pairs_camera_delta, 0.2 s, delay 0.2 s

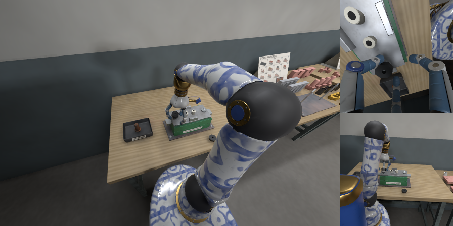R 43 23 622, -5 75 66, -54 54 -65, 63, tips 0 -39 147, 34 20 146, -34 20 146. Base. Head -18 46. Camera 604, 0 -70 -72

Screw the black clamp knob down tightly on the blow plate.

position x=-12 y=-19 z=+23 rotation rx=+4.3 ry=+1.7 rz=-1.7 grip=+1 thumb thumb_x=+0 thumb_y=+0 thumb_z=-1 index index_x=+0 index_y=+0 index_z=+0 middle middle_x=+0 middle_y=+0 middle_z=+0 | base forward=+0 left=+0 turn_left=+0.0
